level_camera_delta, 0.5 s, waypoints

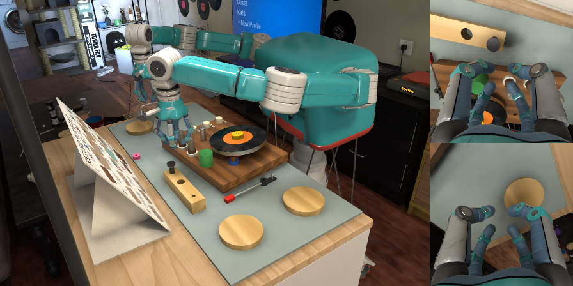R -255 446 1137, 0 100 0, -67 0 74, 30, tips 0 -21 123, 21 0 123, 0 22 123, -22 0 123. L -136 457 835, 0 100 1, -100 0 3, 29, tips 0 21 123, 22 0 123, 0 -22 123, -22 0 123. Base. Camera 584, -3 49 87, 100 6 0

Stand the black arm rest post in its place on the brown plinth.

R499499499500501500499t500500500i501500500m500499501r500500500 L486530468499500500499t500501500i500500500m500500500r500500500 B500500500
